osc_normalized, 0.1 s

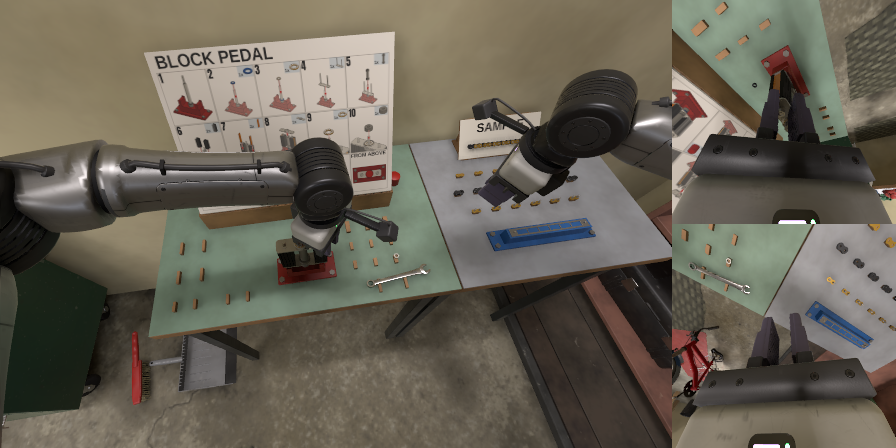R 480 -317 203, 13 12 -98, 66 -75 0, 17. L 459 -23 141, 0 0 -100, -79 62 0, 15. Base. Head -8 60. Camera 226 -10 605, 49 -7 -87, -14 -99 0

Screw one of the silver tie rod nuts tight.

[0.000, 0.000, 0.000, 0.000, 0.000, 0.000, 0.63, 0.021, -0.004, -0.001, 0.003, 0.001, 0.356, 0.68, 0.000, 0.000, 0.000, 0.000, 0.000]
